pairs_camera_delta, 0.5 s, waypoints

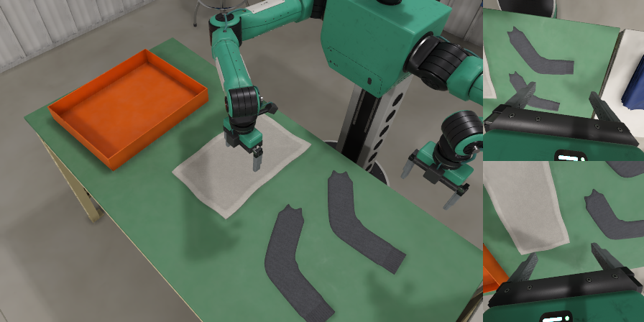R 3 -19 1127, 0 61 80, 65 60 -46, 110. L 457 68 964, 0 61 80, 66 60 -46, 110. Base. Camera 1145, 0 -61 -79

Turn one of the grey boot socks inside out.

R: position x=+96 y=+77 z=+65 rotation rx=-0.3 ry=+20.6 rz=+27.1 grip=-62 | L: position x=-87 y=+111 z=+22 rotation rx=-0.4 ry=+0.9 rz=+0.7 grip=-62 | base forward=+0 left=+0 turn_left=+0.0
